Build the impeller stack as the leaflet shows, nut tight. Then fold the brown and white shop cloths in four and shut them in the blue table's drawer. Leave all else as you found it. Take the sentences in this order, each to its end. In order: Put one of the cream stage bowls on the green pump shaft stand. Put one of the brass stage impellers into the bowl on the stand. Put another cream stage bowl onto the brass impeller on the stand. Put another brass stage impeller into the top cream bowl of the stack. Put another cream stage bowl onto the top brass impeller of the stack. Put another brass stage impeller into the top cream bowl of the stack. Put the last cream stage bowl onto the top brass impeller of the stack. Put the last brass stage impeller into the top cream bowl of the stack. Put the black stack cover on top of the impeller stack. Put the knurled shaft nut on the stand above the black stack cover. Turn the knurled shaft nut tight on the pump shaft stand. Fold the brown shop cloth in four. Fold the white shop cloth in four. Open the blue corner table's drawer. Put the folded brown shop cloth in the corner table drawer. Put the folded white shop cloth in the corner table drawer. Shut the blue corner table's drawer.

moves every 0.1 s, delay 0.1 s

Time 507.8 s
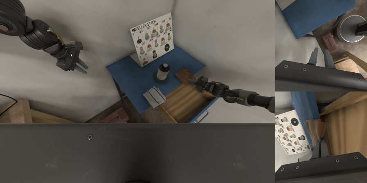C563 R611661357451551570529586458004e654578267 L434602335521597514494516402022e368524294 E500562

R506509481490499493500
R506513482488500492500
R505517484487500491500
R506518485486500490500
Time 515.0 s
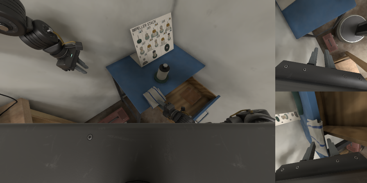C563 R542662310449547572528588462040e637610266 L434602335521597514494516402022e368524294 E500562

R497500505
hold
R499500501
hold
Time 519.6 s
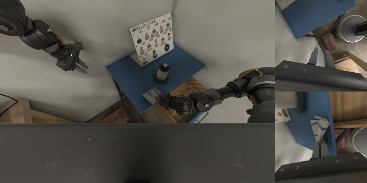C562 R537649314461576551544565437004e627579305 L433602335521597514494516402022e367524294 E500562

R508493503491501492500e425418548
R506489502489501490500e416422534
R506485503486501488500e419421521
R505483504485501486500e437429508
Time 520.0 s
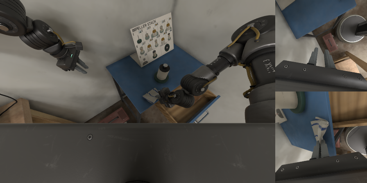C563 R538645314467585542549553431004e601547326 L434602335521597514493516402022e368524294 E500562

R504481504484501486500e464443497
R507480503484501488500e486458491
R511480502485500489500e503468490
R517480504487500491500e518479490
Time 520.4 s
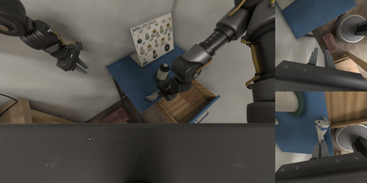C562 R540638316483596524556529422004e585524326 L434602335521597514494516402022e368524294 E500562

R521483505489500492500e527490491
R527488508492501494500e539502490
R532494510495500496500e546512489
R536499512497500498500e552520487
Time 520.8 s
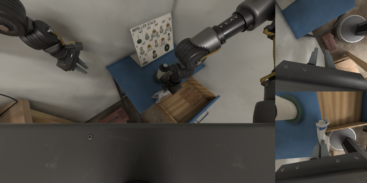C562 R548631318494599509558511419004e595519322 L434602335521597514494516402022e368524294 E500562

R538503513e553525485
R536508512e549531484
R533513511500500499500e539529485
R525519509
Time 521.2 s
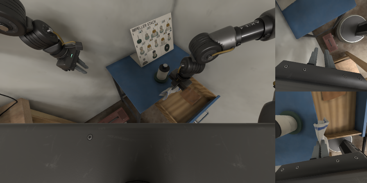C562 R562632323495600506558508419003e616529316 L434602335521597514494516402022e367524294 E500562

R518525507
R512530504
R507532502
R503531501
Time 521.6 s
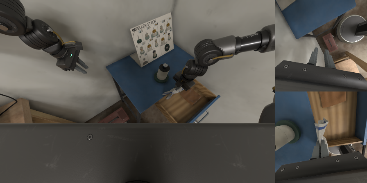C562 R570641326496600506558507419003e624538313 L434601335521597514494516402022e368524294 E500562

R501527500e502529501
R500520500e503524500
R500512500e502514500
R500506500e501506500
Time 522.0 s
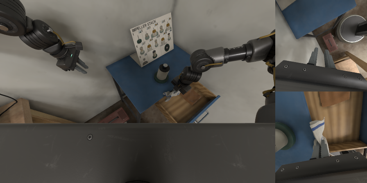C563 R571652326496600506558507419003e624549314 L434602335521597514494516402022e368524294 E500562

hold
hold
hold
hold
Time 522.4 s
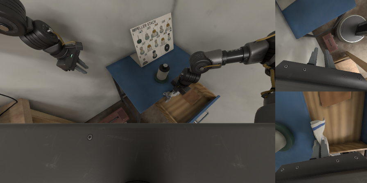C562 R571654326496600506558508419003e624551314 L434602335521597514494516402022e368524294 E500562

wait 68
R500498499
R501494498
R502489497
R503485496499500500500
